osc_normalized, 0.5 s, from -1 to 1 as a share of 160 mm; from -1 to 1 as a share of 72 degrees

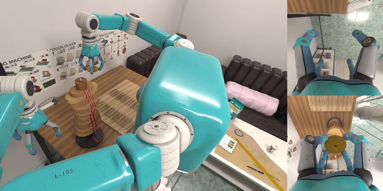R 436 -96 497, -1 1 -100, -46 89 1, 51, tips 0 -32 123, 33 0 123, 0 32 123, -32 0 123. L 435 265 417, 2 0 -100, -88 -48 -2, 107, tips 0 60 123, 60 0 123, 0 -60 123, -61 0 123. Base. Camera 58 477 917, 13 -75 -65, -95 -28 13

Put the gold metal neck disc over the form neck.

[0.129, 0.409, -0.019, -0.002, -0.002, 0.000, 0.43, 0.000, 0.000, 0.000, 0.000, 0.000, 0.000, 0.000, 0.000, 0.000, 0.000, 0.000, 0.000, 0.000, 0.000, 0.000, 0.000, 0.000, 0.000, -0.70, 0.000, 0.000, 0.000, 0.000, 0.000, 0.000, 0.000, 0.000, 0.000, 0.000, 0.000, 0.000, 0.000, 0.000, 0.000]
